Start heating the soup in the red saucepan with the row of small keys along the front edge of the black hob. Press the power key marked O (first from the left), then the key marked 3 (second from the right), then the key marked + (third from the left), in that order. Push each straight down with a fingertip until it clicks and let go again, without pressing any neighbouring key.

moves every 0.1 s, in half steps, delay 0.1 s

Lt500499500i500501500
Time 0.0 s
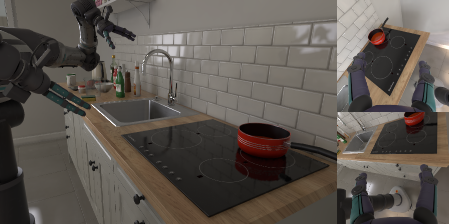C516 R454522360541554574573530438083t500450596i508549597m492549597e397472300 L464495450576560475449532420083t500549596i508451597m492451597e418510496

Lt500497500i500505501
Lt500490503i500514503
Lt500489503i500522504
Lt500488502i500522503
Lt500491501i500522500
Lt500493500i500522498
Lt500493499i500521495
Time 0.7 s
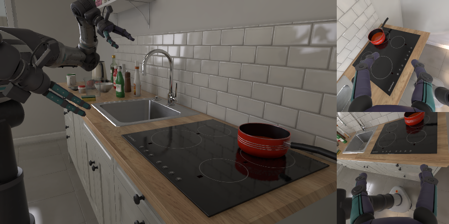C516 R454522360541554574573530438083t500450596i508549597m492549597e396472300 L464495450576560475449532420060t500535599i508478600m492451597e418510496

Lt500493499i500520494
Lt500492498i500519491
Lt500492498i500518490
Li500514490
Li500509491
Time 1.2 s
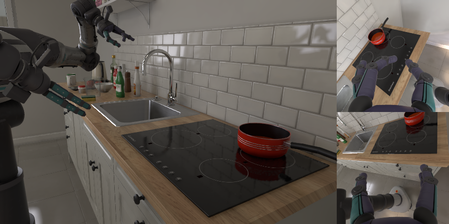C516 R454522360541554574573530438083t500450596i508549597m492549597e396472300 L464495450576560475449532420035t500525597i508506590m492451597e418510496

Li500505492
L510508504498498502500i500503493
L526520510496492504500i500502493
L544536514492486504500i500502493e480510504
L556552518490482506500i500502493e476508504
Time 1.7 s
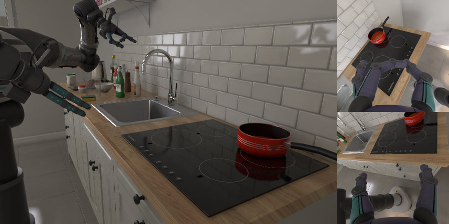C516 R454522360541554574573530438083t500450596i508549597m492549597e397472300 L468498452576561477452529417029t500522596i508514579m492451597e416512496

L554568518488480508500i500501493
L548580514488478510500i500500493
L536590508488478510500i500500494
L522594502486478508500i500499494
L508594494486478508500t500499499i500499495
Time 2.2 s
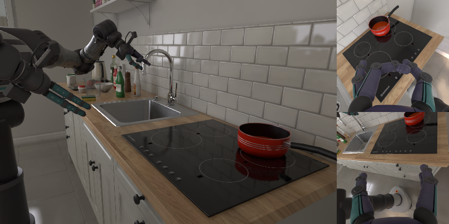C516 R454522360541554574573530438083t500450596i508549597m492549597e397472300 L480519456575565484467515407028t500522596i508515568m492451597e411516496

L498594490488478510500t500498499
L490592486488478510500t500497498
L482592482486478508500
L478590482486476508500t500498499e498516496
L476588482488476510500t500498499e506520494
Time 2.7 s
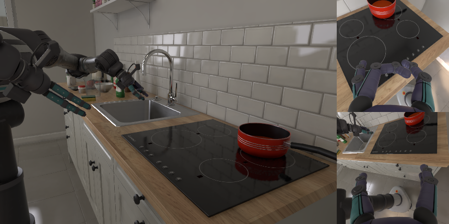C516 R454522360541554574573530438083t500450596i508549597m492549597e397472300 L478545452572569491487501401026t500519594i508514564m492451597e409520496

L478588482488478510500e508526490
L480590484486478510500t500499499e500542484
L484588486486478510500t500499499e490560474
L490582490488480508500e480570466
L496568494492486506500e480558468
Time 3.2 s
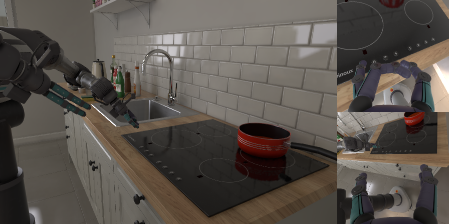C516 R454522360541554574573530438083t500450596i508549597m492549597e397472300 L473569448567574497509488401024t500518593i508514564m492451597e408533490

L502552498494490506500t500499499
L504532500496494504500
hold
L500502500
hold
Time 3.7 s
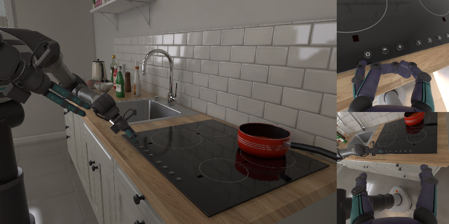C516 R454522360541554574573530438083t500450596i508549597m492549597e396472300 L474579448564576498516485402023t500516592i508514564m492451597e406538486

hold
L504504502500508500500
L512512506500522500500
L514518508500530500500
L510522506500530500500
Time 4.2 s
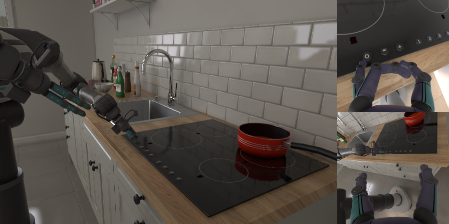C516 R454522360541554574573530438083t500450596i508549597m492549597e396472300 L475581448564577492505485401023t500516592i508514564m492451597e409534489

L504522504500522500500
L500518502500510500500
L500514500
L500510500
L500508500
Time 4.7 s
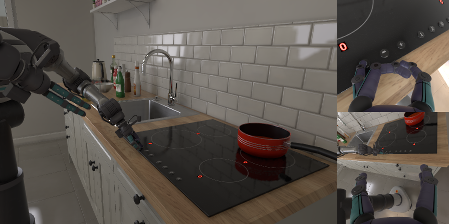C516 R454522360541554574573530438083t500450596i508549597m492549597e396472300 L476586449562576484492485401023t500516592i508514564m492450596e410533489

L500510502
hold
L500510502
hold
hold
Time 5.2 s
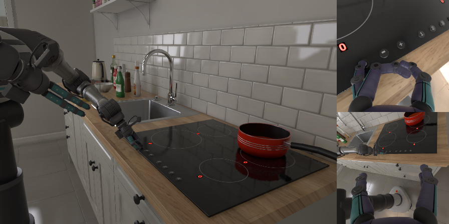C516 R454522360541554574573530438083t500450596i508549597m492549597e397472300 L476586449563576485492487401023t500516592i508514564m492449596e410534489

L500494502
L498480502496502502500
L494468504496516500500
L488466504498530500500
L486472504498536500500
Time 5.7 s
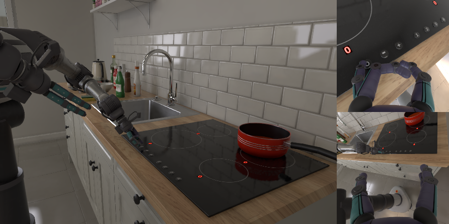C516 R454522360541554574573530438083t500450596i508549597m492549597e396472300 L475581449560577477481485403023t500516592i508514564m492451597e413524494

L486480502498536500500
L492490500500524500500
hold
L500498500
hold
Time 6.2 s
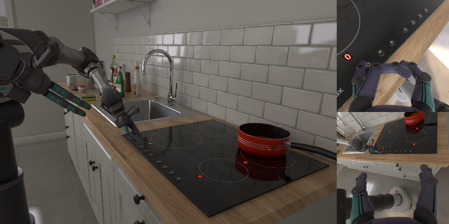C516 R454522360541554574573530438083t500450596i508549597m492549597e396472300 L473578449555576466464485408023t500516592i508514564m492451597e417513496

hold
hold
L500498504
L504496510504498500500
L510494518508496498500e508486500
L516492520510496496500e518474500
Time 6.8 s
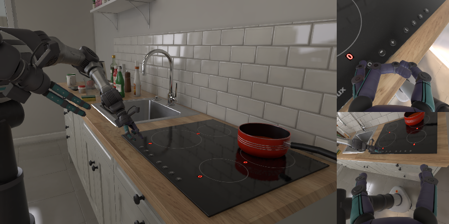C516 R454522360541554574573530438083t500450596i508549597m492549597e397472300 L474577451555577468465487407023t500516592i508514564m492451597e418511496

L520490516510496496500e532468494
L522490502508498494500e540466490
Re498502498 L522492484504502494500e548474484
L520496464498506496500e552482476
Re500498500 L514502446492508498500e552496474
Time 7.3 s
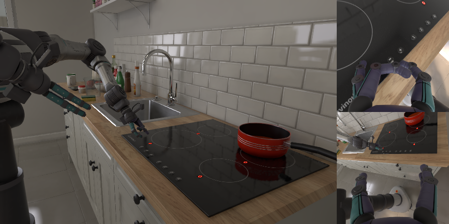C516 R454522360541554574573530438083t500450596i508549597m492549597e396472300 L479575451559576474466494406023t500516592i508514564m492451597e429504493

L508506440488510500500e546504472
L500510440486508502500e538510474
L496508450488506502500
L496506468492504502500
L498502486496502500500
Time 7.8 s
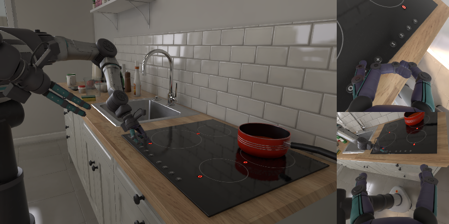C516 R454522360541554574573530438083t500450596i508549597m492549597e397472300 L480577436556573462459484410023t500516592i508514564m492451597e439506487

hold
hold
L512498478500498500500
L528498452500494500500
L541500432500492500500
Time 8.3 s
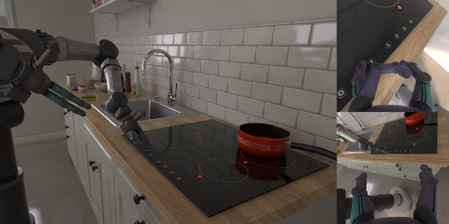C516 R454522360541554574573530438083t500450596i508549597m492549597e397472300 L482577432557573461460483410023t500516592i508514564m492451597e444506483

L549500418500492500500
L551502412500490500500
L551506414500490500500
L547512422500492500500
L541518432500492500500
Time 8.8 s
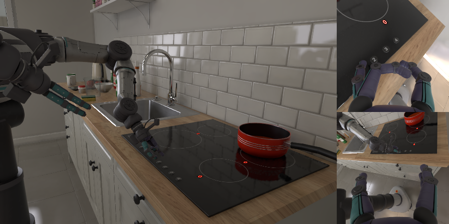C516 R454522360541554574573530438083t500450596i508549597m492549597e397472300 L496578410560573466467483407023t500516592i508514564m492451597e459508460

L528522452500494500500
L514522474500496500500
L504520490
L500518500
L500514502
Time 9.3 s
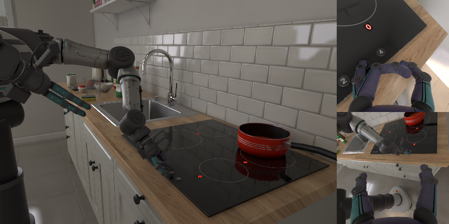C516 R454522360541554574573530438083t500450596i508549597m492549597e397472300 L501584401561573469471483406023t500516592i508514564m492451597e461513451

L500510500
L500506500
hold
L500494502
L498484504
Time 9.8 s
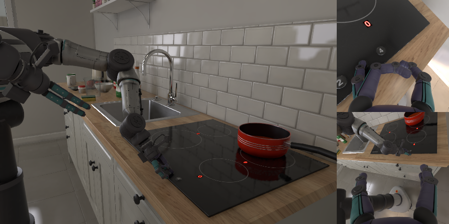C516 R454522360541554574573530438083t500450596i508549597m492549597e397472300 L501586401561573469471484406023t500516592i508514564m492450596e461514450

L490476516500498502500
L482474534500496502500
L472478556500494502500
L461486572502492504500
L457494578502492504500
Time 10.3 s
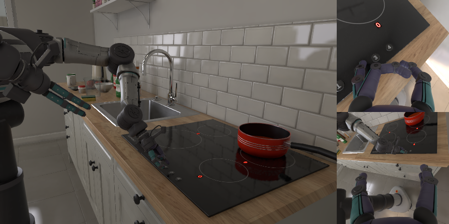C516 R454522360541554574573530438083t500450596i508549597m492549597e397472300 L496580410561574471475484405023t500516592i508514564m492451597e458508462

L459500578502494502500
L461506572502494504500
L465510562500494504500
L478514544500496502500
L486518526502496502500
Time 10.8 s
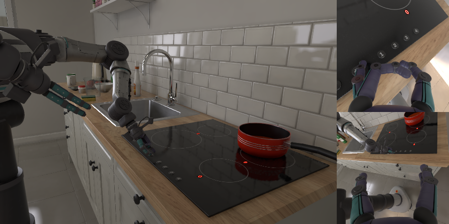C516 R454522360541554574573530438083t500450596i508549597m492549597e397472300 L486581429560576476481484403023t500516592i508514564m492451597e449508477

L494518510
L498518502500500500500
L500514500
L500510500
L500506500
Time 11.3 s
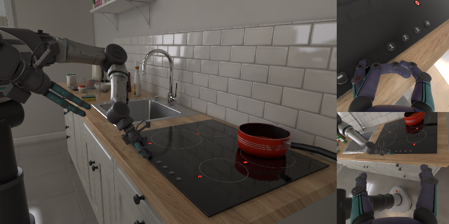C516 R454522360541554574573530438083t500450596i508549597m492549597e397472300 L485586432560577477482484403023t500516592i508514564m492450597e449510476

L500504500
L500492500
L500480502
L500482500
hold
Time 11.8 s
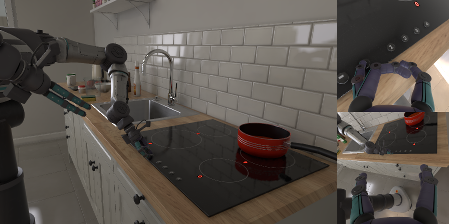C516 R454522360540554574573530438083t500450596i508549597m492549597e397472300 L485583432560577477482485403023t500516592i508514564m492450597e449509477

L500498500
hold
L500496500t500515504i500492516m500509500
L496478500t500526504i500453533m500508500e490494512
L492456500t500528503i500443531m500503500
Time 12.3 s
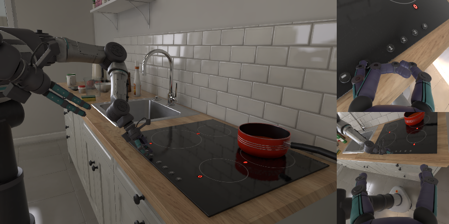C516 R454522360541554574573530438083t500450596i508549597m492549597e397472300 L485582432560577477482484403027t500522594i508512571m492455597e448508478

L482438500t500521501i500447519m500494500
L468428498t500513500i500465502m500493500
L454430498i500484498
L446436498i500493498
L448448498
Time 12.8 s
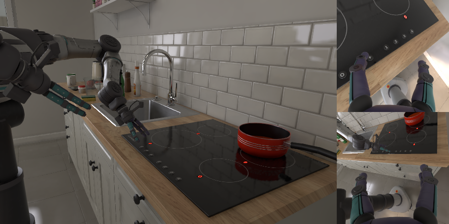C516 R454522360541554574573530438083t500450596i508549597m492549597e397472300 L477565431560577477482484403083t500550597i508453598m492451597e439501487

L464468498
hold
hold
hold
hold
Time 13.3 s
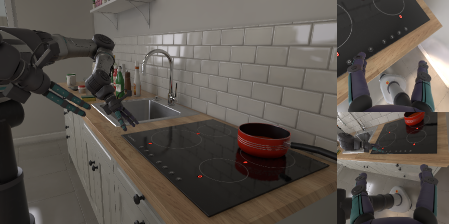C516 R454522360541554574573530438083t500450596i508549597m492549597e397472300 L471559431560577477482484403083t500550597i508451597m492451597e435501489

hold
hold
hold
hold
hold
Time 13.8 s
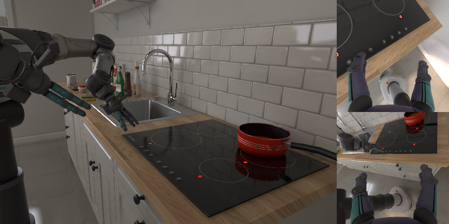C516 R454522360541554574573530438083t500450596i508549597m492549597e397472300 L471559431560577477482484403083t500550597i508451597m492451597e436501489

hold
hold
hold
hold
hold
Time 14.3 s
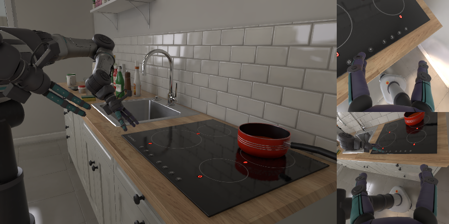C516 R454522360541554574573530438083t500450596i508549597m492549597e397472300 L471559431560577477482484403083t500550597i508451597m492451597e436501489

done
